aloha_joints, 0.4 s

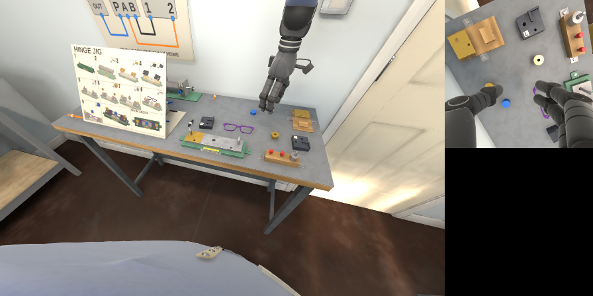R joints 130 16 -111 107 -70 34 17, 675 39 112, -1 0 -100, -95 31 1, 61, tips 0 -43 177, 15 41 178, -15 41 178. Torso joints 463. Base. Camera 128 27 426, 61 25 -75, 38 -93 0
[2.262, 0.281, -1.943, 1.860, -1.221, 0.589, 0.299, 0.40, 0.000, -0.043, 0.177, 0.015, 0.041, 0.178, -0.015, 0.041, 0.178, 0.463, 0.000, 0.000, 0.000]

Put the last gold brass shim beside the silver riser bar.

[2.272, 0.339, -2.045, 1.770, -1.237, 0.592, 0.711, 0.40, 0.000, -0.042, 0.176, 0.015, 0.041, 0.178, -0.015, 0.041, 0.178, 0.462, 0.000, 0.000, 0.000]
